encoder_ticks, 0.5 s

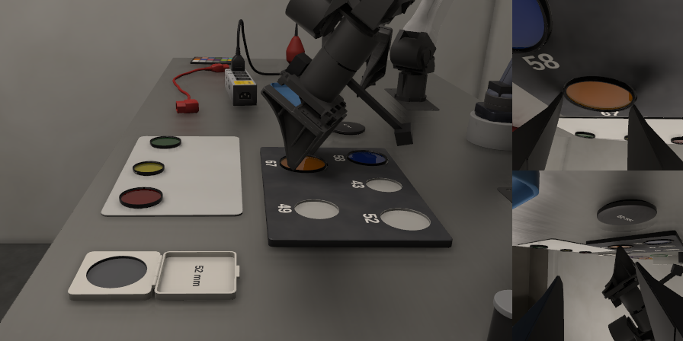R joints 41 -38 159 0 78 -19, 262 -98 75, 50 70 -51, -86 48 -17, 75. L joints 29 -2 133 15 90 1, 353 139 24, 49 -26 -83, 47 88 0, 68. Camera 452 859 287, -4 -93 -37, -100 3 2
2511,1619,3856,2053,2935,1831,75,2377,2028,3563,2219,3077,2056,68

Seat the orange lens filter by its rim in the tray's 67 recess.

2511,1619,3856,2053,2935,1831,75,2376,2028,3562,2221,3075,2055,75
